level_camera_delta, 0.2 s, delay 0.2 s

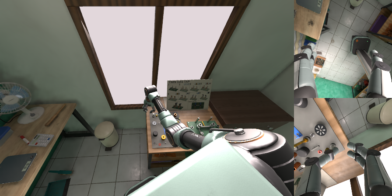R 14 681 504, -5 100 2, -92 -5 40, 20, tips 0 -19 146, 12 18 147, -12 18 147. L -552 339 26, 0 100 2, 90 -1 43, 126, tips 0 75 145, 12 -74 147, -12 -74 147. Base. Head -26 46. Camera 791, 0 72 69, 100 0 0

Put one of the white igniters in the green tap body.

R551521509501514501499t500500500i500500500m500500500 L500500500500500500500 B500500500
